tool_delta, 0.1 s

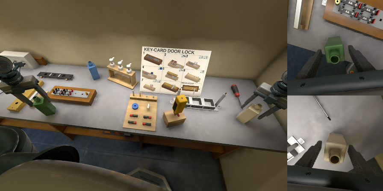R 596 572 344, 0 100 0, 63 0 -78, 78. L -584 552 394, 0 100 0, 94 0 33, 78. Base. Camera 662, 0 78 62, 100 0 0

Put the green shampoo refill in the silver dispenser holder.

R500500500 L500500520500501500500 B500500500
